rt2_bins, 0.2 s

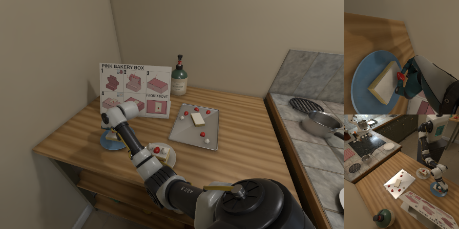R 655 -240 896, 33 -27 -90, 70 72 4, 10, tips 17 27 106, 18 61 108, 6 44 69, -10 41 62, -21 40 56. Base. Head -45 37. Camera 76 -64 1446, 54 -56 -63, -70 -71 3

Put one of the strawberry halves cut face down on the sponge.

0 127 128 123 127 128 129 234 128 128 128 128 128 128 128 128 128 128 128 128 128 128 128 128 128 128 128 128
